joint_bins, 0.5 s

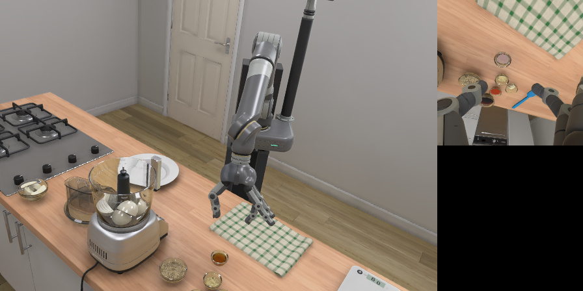R joints 8 29 -1 92 -7 47 -107, 718 -88 189, 31 1 -95, 13 99 5, 80, tips 0 -53 176, 30 122 159, 0 50 178, -30 122 159. Torso joints 834. Camera 1639 -170 957, -87 1 -49, -6 99 12

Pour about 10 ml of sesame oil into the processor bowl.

134 163 129 123 146 88 131 135 128 128 128 128 128 128 128 128 128 128 128 128 128
